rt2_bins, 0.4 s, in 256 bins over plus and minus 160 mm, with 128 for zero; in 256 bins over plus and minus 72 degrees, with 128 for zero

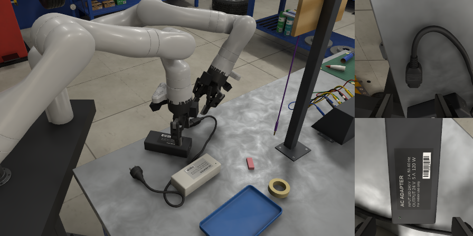R 556 74 77, 6 -2 -100, 28 96 0, 85. L 623 233 75, -45 -30 -84, 56 -83 0, 51. Camera 549 -684 730, -1 79 -61, 100 1 0

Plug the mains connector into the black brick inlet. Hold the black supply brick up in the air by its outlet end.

0 128 128 121 128 128 128 0 127 128 121 128 128 128 103
